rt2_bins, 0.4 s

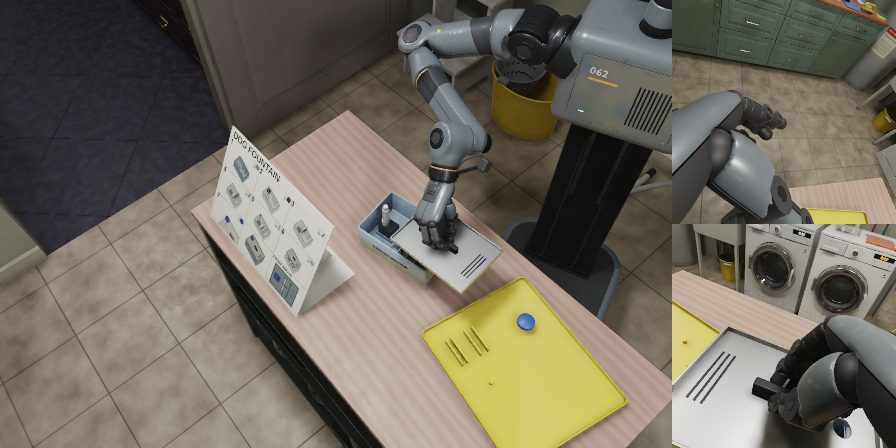R 476 -221 173, 12 41 -91, 96 -27 0, 5, tips 16 38 123, 25 59 124, 6 59 125, -13 42 57. L 414 309 397, 69 -45 -57, -32 -89 32, 96, tips 17 13 122, 29 -106 123, 6 -107 125, -18 -107 121. Camera 1154 7 1285, -45 -35 -82, -51 86 -9

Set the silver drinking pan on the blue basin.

0 102 62 125 128 127 142 255 129 127 129 128 128 128 128 128 128 128 129 127 128 128 128 128 128 128 0 128 128 128 128 128 128 128 128 128 128 128 128
